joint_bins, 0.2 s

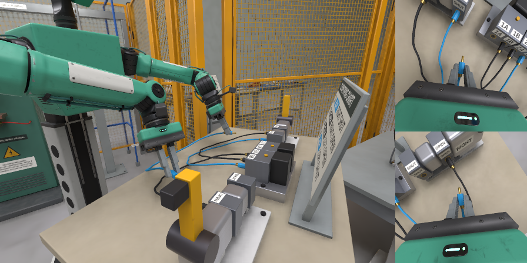R joints 89 30 -107 108 -124 81 112, 602 -128 107, 42 -19 -89, -44 -90 -1, 14. L joints 67 49 -79 112 -132 80 80, 616 242 107, 44 7 -90, 28 -96 6, 14. Torso joints 676. Camera 884 -474 352, -48 83 -30, 87 49 -5

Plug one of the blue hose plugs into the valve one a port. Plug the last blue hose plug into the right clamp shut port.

128 121 129 114 128 109 94 0 130 119 128 113 134 112 98 0 128
